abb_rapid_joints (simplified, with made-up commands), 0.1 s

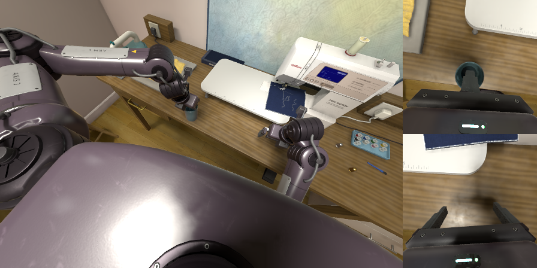R joints -5 -6 0 125 -28 -102 25, 445 -177 805, 31 -1 -95, 0 -100 1, 110. L joints 90 64 -101 126 -67 -26 142, 456 219 833, 40 -4 -91, -9 -100 0, 0. Torso joints 645. Camera 111 25 1335, 41 16 -90, 38 -93 0
T_ROB_R: MoveAbsJ [-5.4,-6.0,-0.2,124.8,-28.1,-102.4,25.2], v10, fine, tool0;
T_ROB_R: g_MoveTo 110.0;
T_ROB_L: MoveAbsJ [90.2,64.0,-100.7,126.0,-66.9,-25.8,142.4], v10, fine, tool0;
T_ROB_L: g_MoveTo 0.0;
Set_torso [645.1];

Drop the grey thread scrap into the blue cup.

T_ROB_R: MoveAbsJ [-5.4,-6.2,0.0,124.8,-28.1,-102.5,25.0], v10, fine, tool0;
T_ROB_L: MoveAbsJ [90.2,64.1,-100.7,126.1,-67.0,-25.7,142.3], v10, fine, tool0;
T_ROB_L: g_MoveTo 22.0;
